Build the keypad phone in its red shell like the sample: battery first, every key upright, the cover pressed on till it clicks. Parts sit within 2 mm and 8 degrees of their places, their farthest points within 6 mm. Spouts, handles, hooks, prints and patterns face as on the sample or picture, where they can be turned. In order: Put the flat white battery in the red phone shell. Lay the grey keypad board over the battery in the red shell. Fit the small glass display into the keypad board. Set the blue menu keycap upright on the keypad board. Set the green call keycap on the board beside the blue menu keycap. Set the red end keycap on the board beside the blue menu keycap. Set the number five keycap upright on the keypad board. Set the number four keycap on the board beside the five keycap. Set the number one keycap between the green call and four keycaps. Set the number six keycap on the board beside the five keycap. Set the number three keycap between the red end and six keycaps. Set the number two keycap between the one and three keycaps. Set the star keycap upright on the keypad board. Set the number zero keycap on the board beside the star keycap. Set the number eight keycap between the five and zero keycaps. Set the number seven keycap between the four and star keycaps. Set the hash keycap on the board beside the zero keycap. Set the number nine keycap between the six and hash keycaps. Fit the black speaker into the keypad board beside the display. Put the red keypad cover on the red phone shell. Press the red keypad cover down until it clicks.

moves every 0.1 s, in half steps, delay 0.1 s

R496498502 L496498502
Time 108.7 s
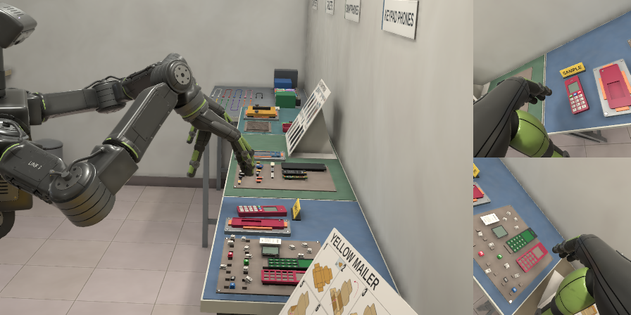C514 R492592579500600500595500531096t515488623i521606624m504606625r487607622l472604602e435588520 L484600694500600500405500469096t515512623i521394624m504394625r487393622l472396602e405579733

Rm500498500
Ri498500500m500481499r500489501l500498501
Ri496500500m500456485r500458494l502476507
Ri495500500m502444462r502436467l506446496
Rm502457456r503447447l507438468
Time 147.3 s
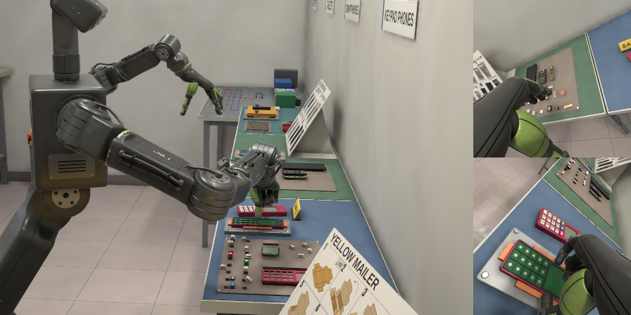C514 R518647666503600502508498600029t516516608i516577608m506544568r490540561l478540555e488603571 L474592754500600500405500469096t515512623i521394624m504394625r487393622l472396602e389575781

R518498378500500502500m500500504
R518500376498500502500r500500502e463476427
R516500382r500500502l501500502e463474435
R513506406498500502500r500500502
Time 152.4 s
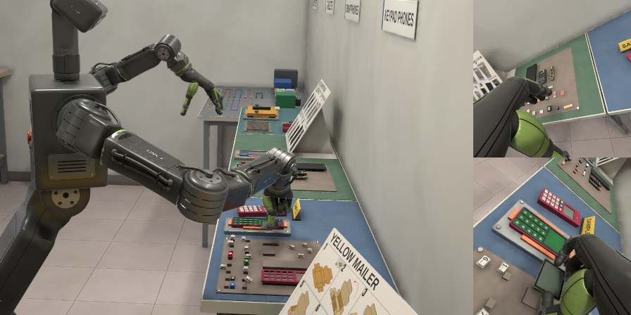C514 R525647652499600500505500600026t516519607i517574608m507545562r490542556l478542551e486601564 L475592754500600500405500469096t515512623i521394624m504394625r487393622l472396602e390575781

R497504584
R497510556502498500500
R498520526
R498526506
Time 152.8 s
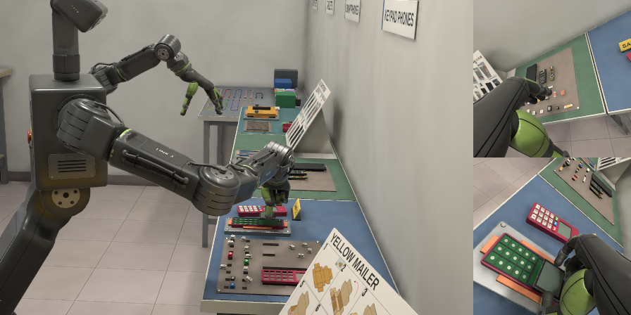C514 R524648671499600500505500600026t516519607i517574608m507545562r490543556l478542551e491603580 L474592754500600500405500469096t515512623i521394624m504394625r487393622l472396602e389575781

R498518496
hold
hold
hold
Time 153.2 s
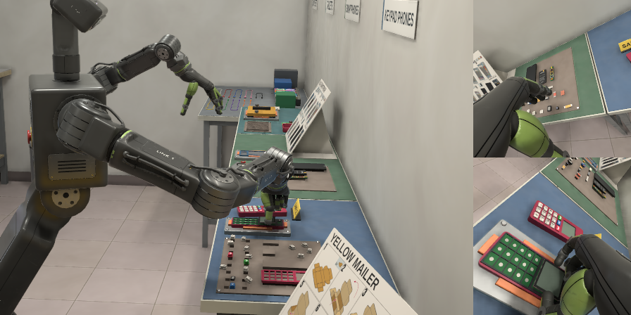C514 R524652671499600501504499600026t516519607i517574608m507545562r490543556l478542551e490605581 L474592754501600500405500469096t515512623i521394624m504394625r487393622l472396602e389575781

hold
hold
hold
R500498496
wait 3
R498500498
R498502498502500502500
R498504498504500504500
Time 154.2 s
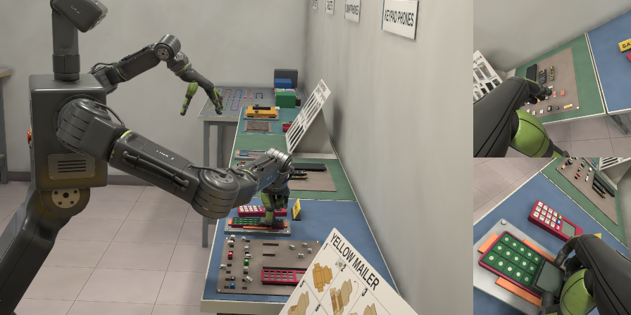C514 R525652671499600501504499600026t516519607i517574608m507545562r490543556l478542551e490605581 L474592754500600500405500469096t515512623i521394624m504394625r487393622l472396602e389575781

R498504498504500506500
hold
hold
hold
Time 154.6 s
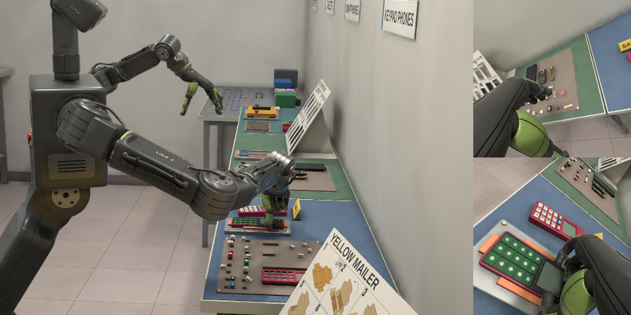C514 R524653671496600503504497600026t516519607i517574608m507545562r490543556l478542551e490606581 L474592754500600500405500469096t515512623i521394624m504394625r487393622l472396602e389575781

hold
hold
hold
R500498500
R502498500500498500500
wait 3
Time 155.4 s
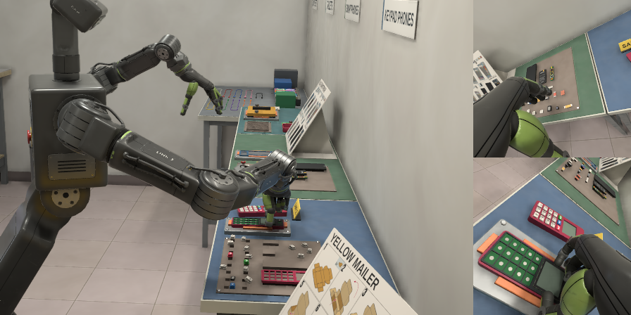C514 R525653672496600503503497600026t516519607i517574608m507545562r490543556l478542551e490606582 L474592754500600500405500469096t515512623i521394624m504394625r487393622l472396602e389575781

R498498498
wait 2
Rt500502499i500497499
Rt500500501i500499500
Rt500498500i500502500
Rt499497501i500503500
hold
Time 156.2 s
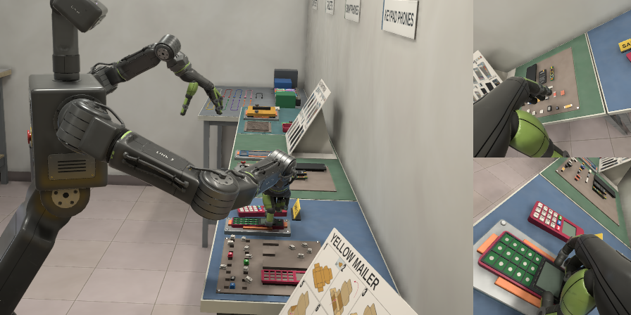C514 R525653672496600503503497600027t516518607i517575608m507545562r490543556l478542551e490606582 L474592754500600500405500469096t515512623i521394624m504394625r487393622l472396602e389575781

hold
Rt499498501
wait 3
R500486498t501499501e504488498
R498472496t501503499i500494500m500499512r500497510l501497509
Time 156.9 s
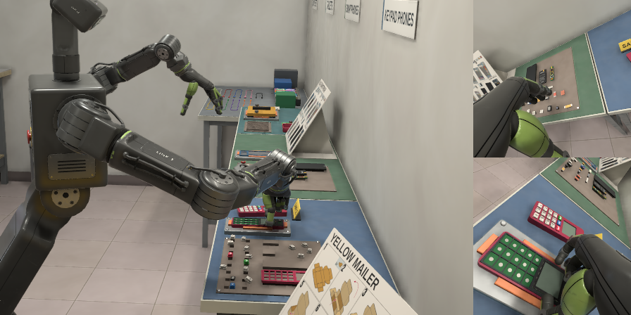C514 R525653672496600503503497600030t515516608i516577608m507545562r490543556l478542551e490606582 L474592754501600500405500469096t515512623i521394624m504394625r487393622l472396602e389575781

R496470486t502511499i501488500
R492478472t501511498i501488500r500498509
R485488438500502498500t502511499i501495500
R477496406t501506499i501496499
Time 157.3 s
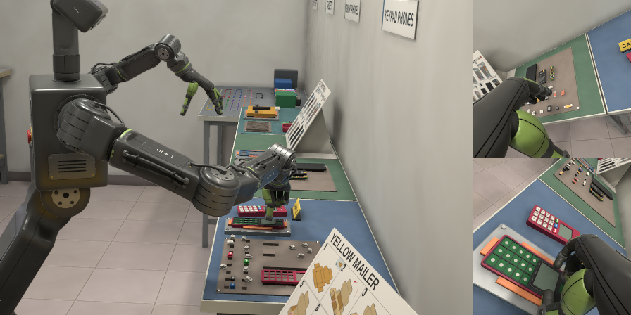C514 R524648669496600503503497600017t517523607i517567608m507544574r490540565l479539559e490603579 L474592754500600500405500469096t515512623i521394624m504394625r487393622l472396602e389575781

R472498388500504500500t500504500i500498500
R470498382500504500500t499496500i500497499
R470498380t499496499i500495499m500500498r500500498l500500498
R470500382498502500500t500499500i500499500m499500500r499500500l500500499e443468407
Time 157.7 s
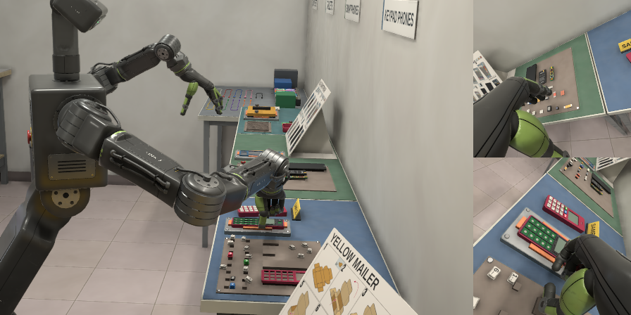C514 R519647647498600503506497600010t517529607i518564608m507544574r490540566l479539560e482602558 L474592753501600500405500469096t515512623i521394624m504394625r487393622l472396602e389575781

R470500384498504500500t500502499i500498499m500500499r500500499
R470498382t501503501i500502501m500500501r500500501l500500501
R470498382500502500500t500501500i500499500
R470498382498502500500t500503499i500497499m500500498r500500498l500501498
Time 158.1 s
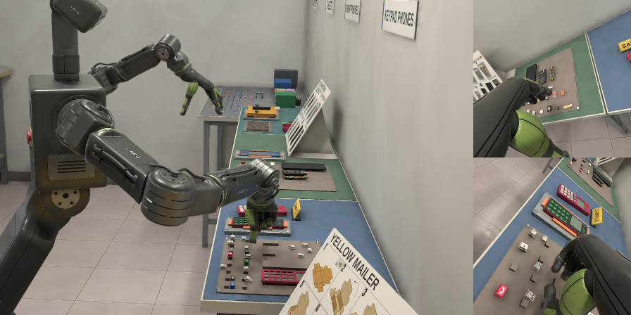C514 R513647622499600502508498600009t517528606i518562607m506544573r490540565l479539559e468594538 L474592753500600500405500469096t515512623i521394624m504394625r487393622l472396602e390575781

R470498382498504500500t500502500i500501500m500500501r500500501l501500500
R470498384r500500501
R470498386500502498500l500500501
R473500392498502498500
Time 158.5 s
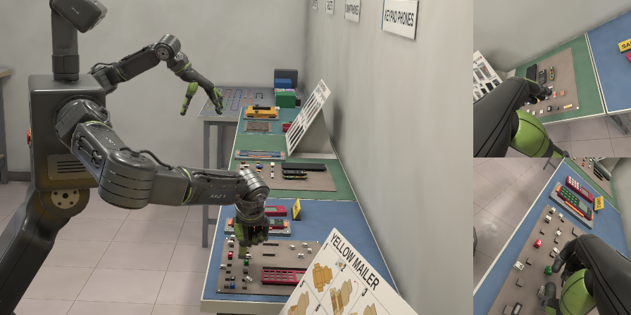C514 R507647596499600501511499599007t517531606i518562607m506544574r490540566l479539559e452581526 L474592753500600500405500469096t515512623i521394624m504394625r487393622l472396602e390575781

R477512416498502500500
R483524446
R494528474
R498526492
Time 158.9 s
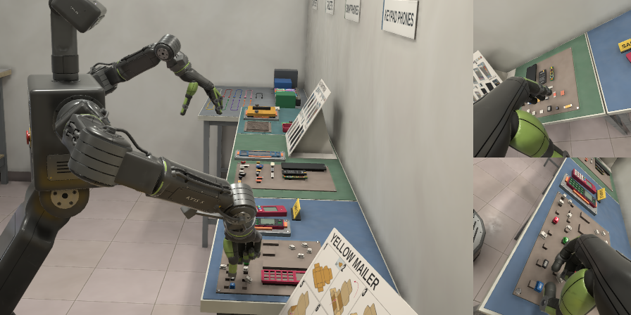C514 R502650578500600501512499599008t517531606i518563608m506544575r490540566l478539559e443571522 L474592753500600500405500469096t515512623i521394624m504394625r487393622l472396602e390575781

R498516500
hold
hold
hold
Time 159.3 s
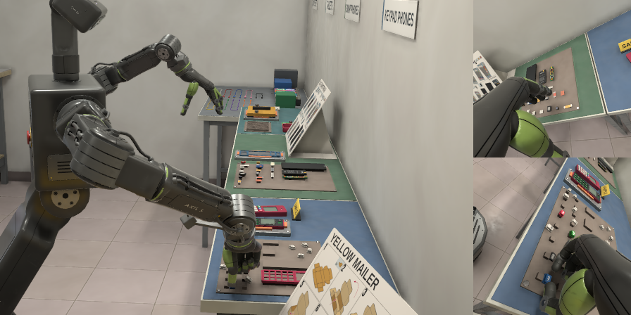C514 R502654577500600500512500599008t517531606i518563608m506544575r490540566l478539559e443573522 L474592753500600500405500469096t515512623i521394624m504394625r487393622l472396602e390575781

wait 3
R498498502
R498498504
hold
hold
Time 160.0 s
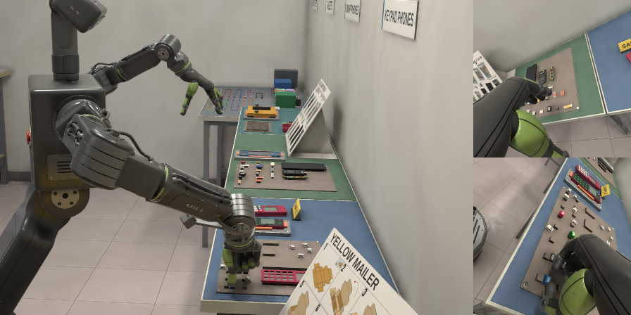C514 R502654578500600500512500599008t517531606i518563608m506544575r490540566l478539559e444573522 L474592753500600500405500469096t515512623i521394624m504394625r487393622l472396602e390575781

hold
R498502500500502498500
R496508500
R496510500500502500500
R496508500
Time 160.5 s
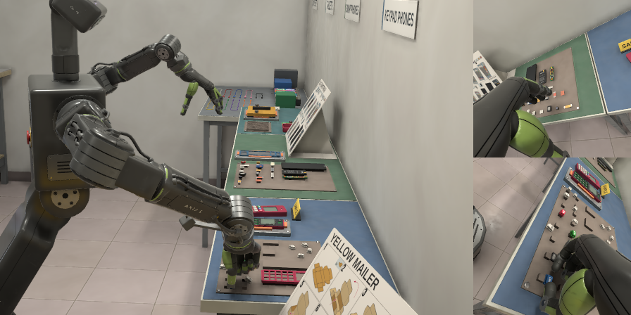C514 R502655578501600500513500599008t517531606i518563608m506544575r490540566l478539559e444573522 L474592753500600500405500469096t515512623i521394624m504394625r487393622l472396602e390575781

R498504498
hold
hold
Rt500505500i500495500
hold
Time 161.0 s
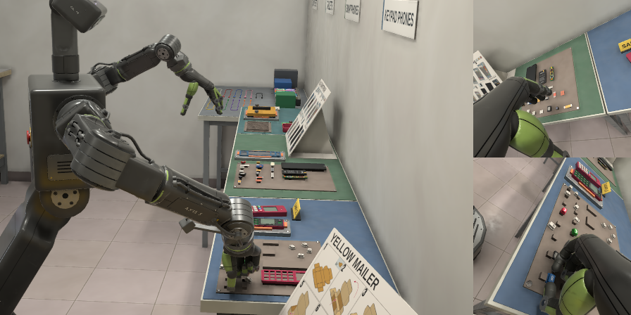C514 R502656577500600500513500599008t517531606i518563608m506544575r490540566l478539559e444573522 L474592753500600500405500469096t515512623i521394624m504394625r487393622l472396602e390575781

hold
Ri500495500
Rt500498499i500499499
Rt501501498i501497498m500500497r500500498l501500499
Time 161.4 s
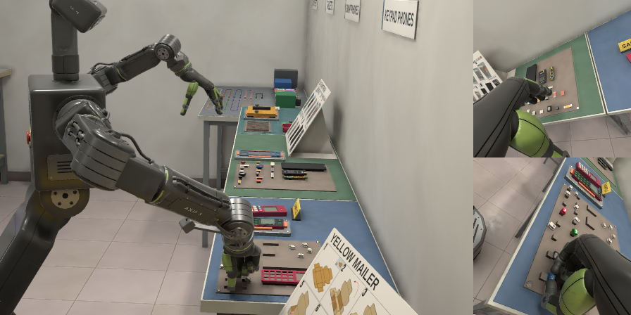C514 R502656577500600500513500599002t517535607i518559608m506544575r490540566l478539559e444573522 L474592753500600500405500469096t515512623i521394624m504394625r487393622l472396602e390575781

Rr500500497l501500497
Rt501504498i501497499m500500497
Rm500500497r500500497
Ri500496499m500500497r500500497l500500498
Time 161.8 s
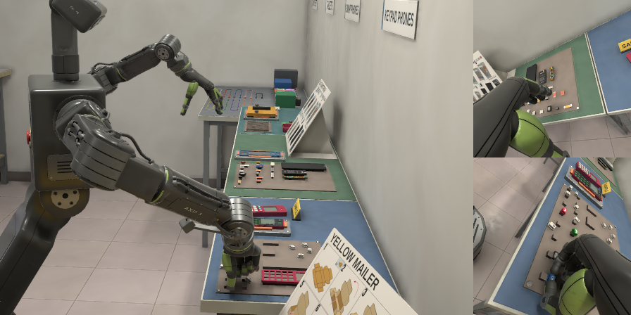C514 R502656577500600500513500599002t518534606i519558607m507544572r490540564l479539557e444573522 L474592753500600500405500469096t515512623i521394624m504394625r487393622l472396602e390575781

Rm500500497l500500498
Rm500500497r500500497l500501498
R498492502m500500497l500501498
R498484502
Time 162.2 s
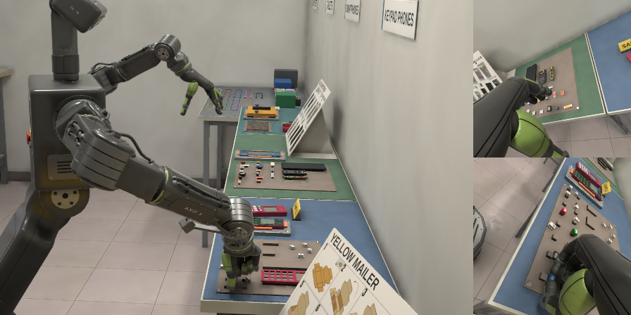C514 R502656577500600500513500599002t518534606i518558608m507544568r490540561l479540555e444573522 L474592753500600500405500469096t515512623i521394624m504394625r487393622l472396602e390575781

R498468500m500500497r500501498l500501498
R498454500
R498454508
R500462522m500501500r500501499
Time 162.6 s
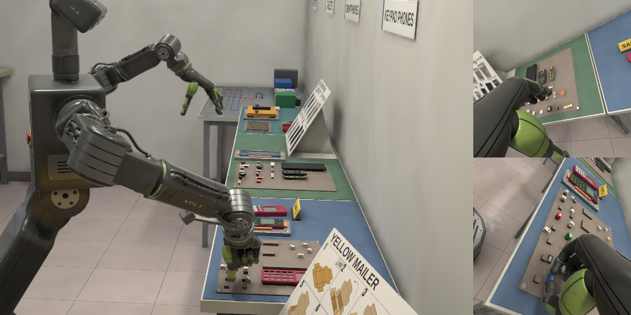C514 R502651578500600500513500599002t518534606i518558608m507544565r490541558l478541552e442571522 L474592753500600500405500469096t515512623i521394624m504394625r487393622l472396602e390575781

R507478552
R513490584
R517498604
R518498614
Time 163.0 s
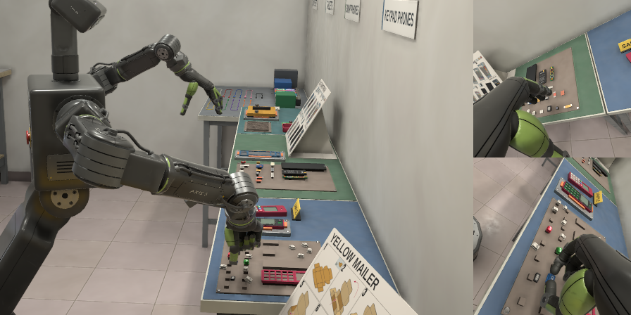C514 R503645588500600500513500599002t518534606i518558608m507545565r490542557l478541552e446574523 L474592753500600500405500469096t515512623i521394624m504394625r487393622l472396602e390575781

R518498616e569562539
R516496616500498498500
R516496616
R516498616
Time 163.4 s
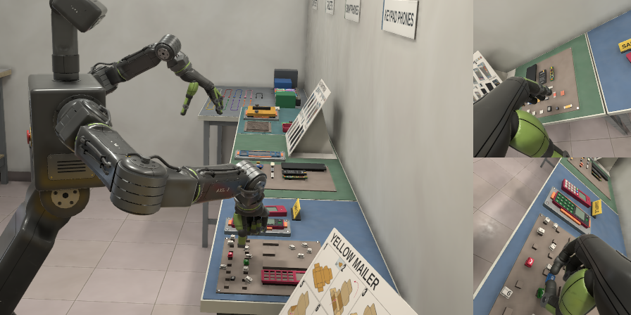C514 R508645613500600500512500599002t518534606i518558608m507545565r490542557l478541552e460588531 L475592753500600500405500469096t515512623i521394624m504394625r487393622l472396602e390575781

R518498616
R516498614
R516498614502498500500
R516498616
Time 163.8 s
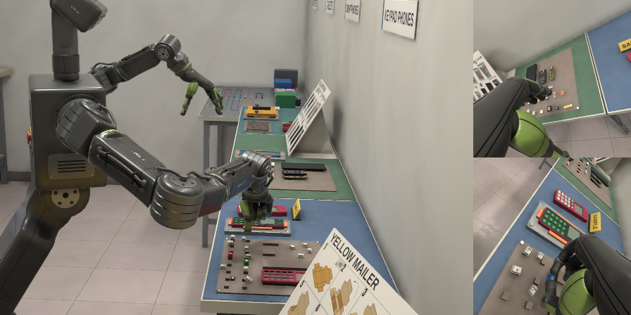C514 R511645638500600500512500599002t518534606i518558608m507545565r490542557l478541552e475599548 L474592753500600500405500469096t515512623i521394624m504394625r487393622l472396602e390575781

R516498614
R515498608
R513498592e535504586
R507502568t499503499i501495497r499501500
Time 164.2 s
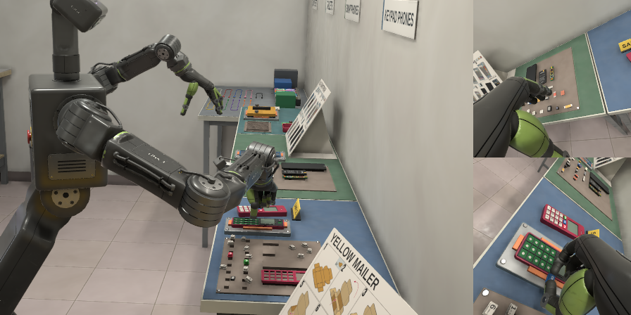C514 R515645662500600501511499599002t518534606i518558608m507545565r490542557l478541552e486605569 L474592754500600500405500469096t515512623i521394624m504394625r487393622l472396602e389575781

R504514534
R500526510
R500520498500498500500
hold
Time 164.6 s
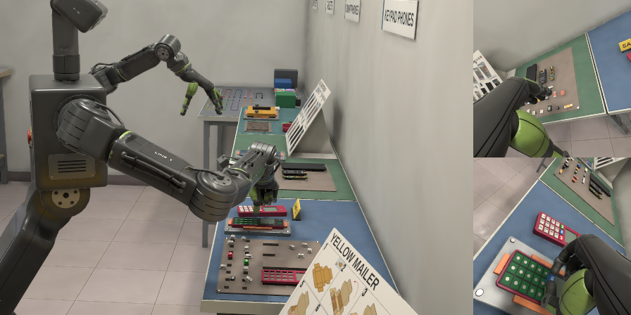C514 R517649672500600501511499599003t517533607i518558607m507545565r490542557l478541552e489606578 L474592754500600500405500469096t515512623i521394624m504394625r487393622l472396602e389575781

R498498498
hold
hold
hold
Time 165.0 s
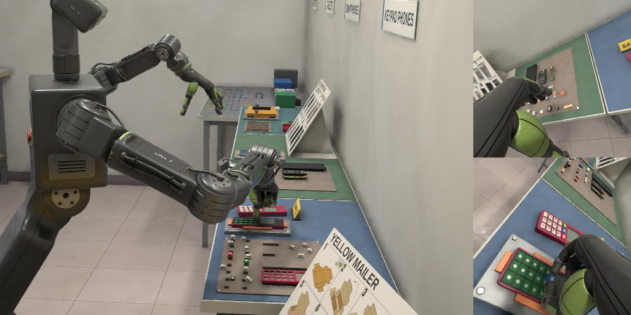C514 R517650672500600501510499599003t517533607i518557607m507545565r490542558l478541552e489606578 L474592754501600500405500469096t515512623i521394624m504394625r487393622l472396602e389575781

hold
hold
R498498496
R500498494
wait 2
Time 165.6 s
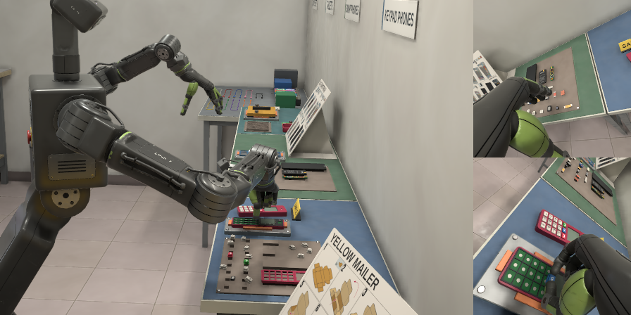C514 R517650672500600501510499599003t517533607i518557607m507545565r490542558l478541552e489606578 L474592754500600500405500469096t515512623i521394624m504394625r487393622l472396602e389575781

R498498498
Rt501504498i501496498
hold
R498500498498500500500
R498504498496502502500
R498508500494502504500
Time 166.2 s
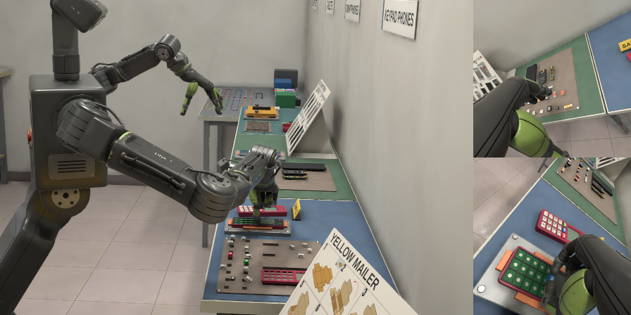C514 R517650672499600500510500599003t517533607i519557607m507545565r490542558l478541552e489606578 L474592754500600500405500469096t515512623i521394624m504394625r487393622l472396602e389575781

R498510500492500504500
R498508500494500504500
hold
hold
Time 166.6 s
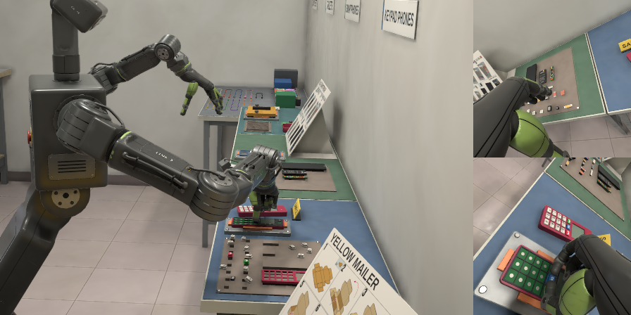C514 R517652672496600496511505599003t517533607i519557607m507545565r490542558l478541552e489606581 L474592754500600500405500469096t515512623i521394624m504394625r487393622l472396602e389575781

Rt500502499i500498499
Rt501500500i500499500
Rt500498500i500502500
Rt500496500i500504500
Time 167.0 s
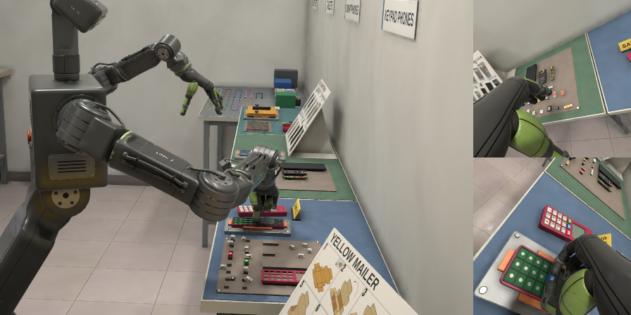C514 R517652672496600496511505599003t517533607i519557608m507545565r490542558l478541552e489606581 L474592754500600500405500469096t515512623i521394624m504394625r487393622l472396602e389575781

Rt500497500i500505500
Rt500499500i499503500m500499505r500500503l500499503
Rt500501500i499502500m500499507r500500504
Rm500499507r500500504
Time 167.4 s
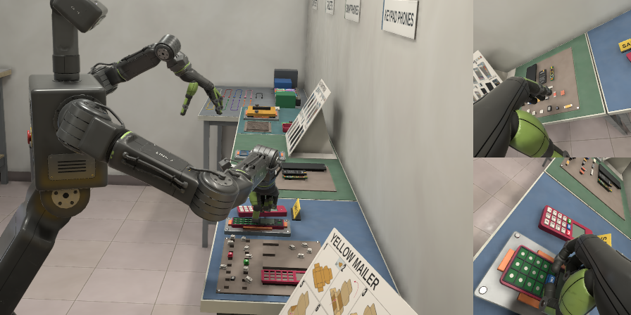C514 R517652672496600496511505599008t518530607i518562608m507545565r490542558l478541553e489606581 L474592754500600500405500469096t515512623i521394624m504394625r487393622l472396602e389575781

Rm500500505r501497504l500500502
Rr500498504
Rl500500502
R500490498t500502499i500499500r500500502l501499503
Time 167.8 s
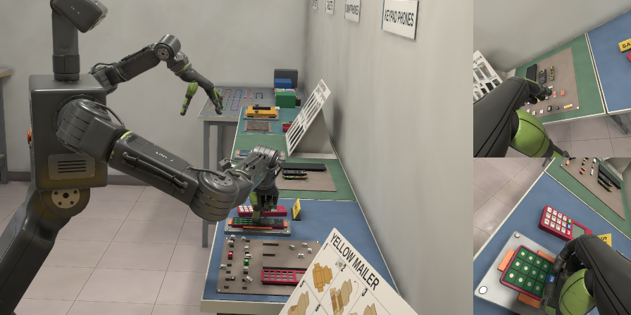C514 R517652672496600496511505599007t518531607i518563608m507544573r490540564l478540556e489606581 L474592754500600500405500469096t515512623i521394624m504394625r487393622l472396602e389575781

R500478498t500504498i500496499m500500498r500501499l501499501
R498472492500504500500t500501499i500499499m500500501r500500501l501499502
R496478482500510500500t500503499i500497499m500500499r500500499l501500500
R493488458500524500500t500499501i500501501m499500502r500500502l500500502
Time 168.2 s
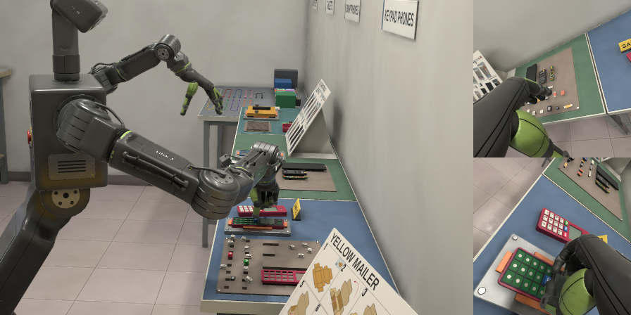C514 R517649672496600496512505599003t518534605i518561607m507544572r490540565l479539558e490605580 L474592754500600500405500469096t515512623i521394624m504394625r487393622l472396602e389575781

R491494426502542498500r500500501l500500501
R489498402502556498500
R486498390502564498500
R486498388502566498500
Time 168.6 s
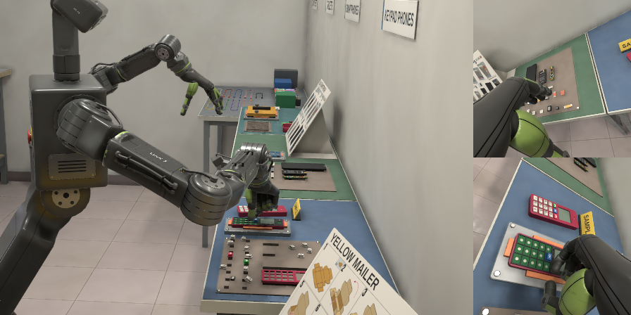C514 R515647658496600497539504592005t518533606i518561608m506544574r490540566l479539559e485604565 L474592754500600500405500469096t515512623i521394624m504394625r487393622l472396602e389575781

R486498386502566498500
R486500388500566498500
R486498390500568496500
R484498390500568496500
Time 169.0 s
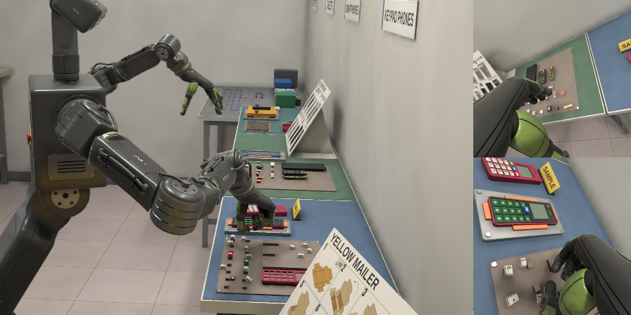C514 R512648634497600501578502563005t518533606i518562608m506544574r490540566l479539559e472601545 L474592753501600500405500469096t515512623i521394624m504394625r487393622l472396602e390575781

R484498390500566498500
R487502406498556498500
R491508430498542500500
R495514458500526500500
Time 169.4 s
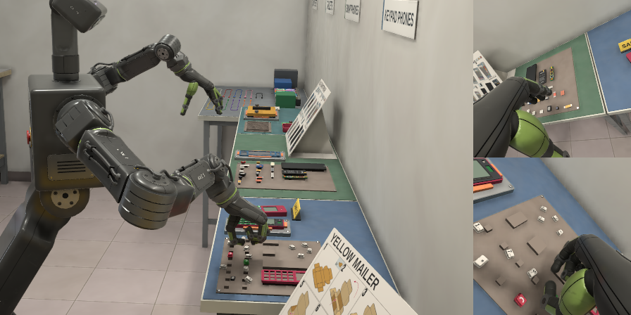C514 R509648610500600501599499517005t518533606i518562608m506544574r490540566l479539559e459593532 L474592753501600500405500469096t515512623i521394624m504394625r487393622l472396602e390575781

R498524482500512500500
R496524498e504502504
Re504500502
hold
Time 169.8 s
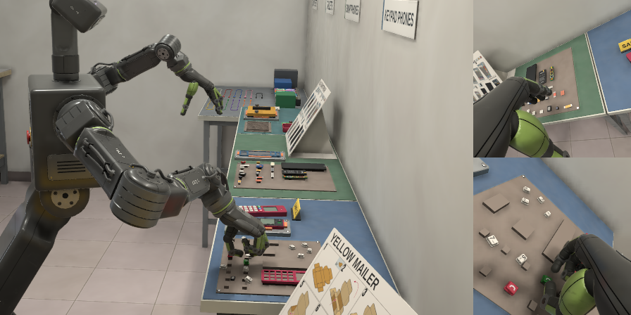C514 R509652606500600502600500508005t518533606i518562608m506544574r490540566l479539559e459593531 L474592753500600500405500469096t515512623i521394624m504394625r487393622l472396602e390575781

hold
R498498498
hold
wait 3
R498498500
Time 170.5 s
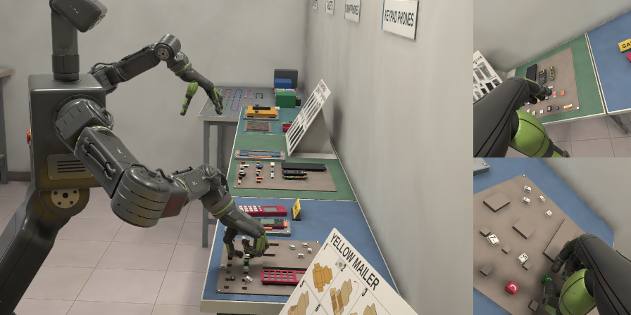C514 R509652606500600501600500508005t518533606i518562608m506544574r490540566l479539559e459593531 L474592753500600500405500469096t515512623i521394624m504394625r487393622l472396602e390575781

R498498502
hold
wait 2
R500502496
R502504494
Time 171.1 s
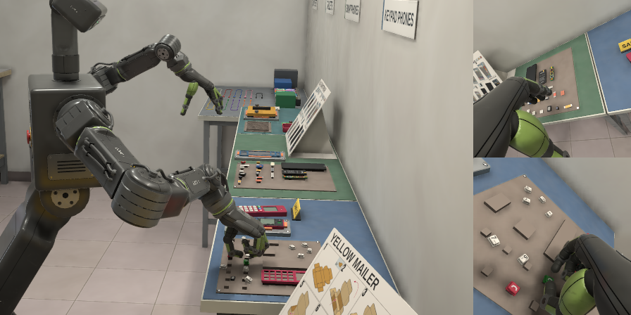C514 R509652606500600501600500508005t518533606i518562608m506544574r490540566l479539559e459593532 L474592753500600500405500469096t515512623i521394624m504394625r487393622l472396602e390575781

R500508496
R498510500
R498506500
hold
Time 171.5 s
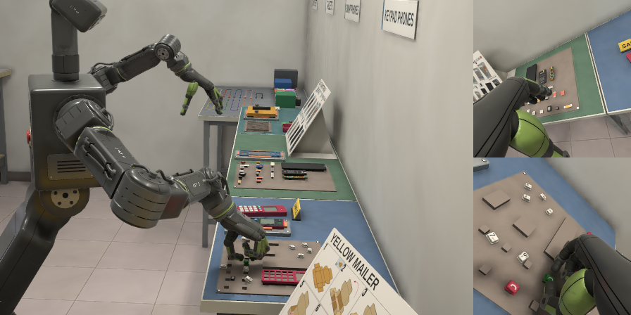C514 R509654606500600501600500508005t518533606i518562608m506544574r490540566l479539559e459593531 L474592753500600500405500469096t515512623i521394624m504394625r487393622l472396602e390575781

hold
Rt500505500i500495500
hold
Ri501495500
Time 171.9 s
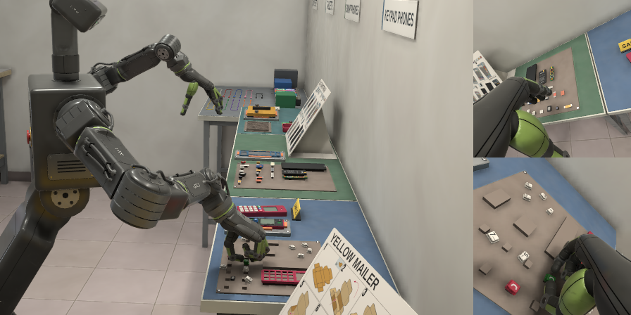C514 R509655606500600501600500508002t518535606i518560608m506544574r490540566l479539559e458593531 L474592753500600500405500469096t515512623i521394624m504394625r487393622l472396602e390575781

Ri501494500
Rt500497499i500499499
Rt500500498i500497498m500500499r500500499l500500499
Rt500502497i500497497m501500497r500500497l501500497
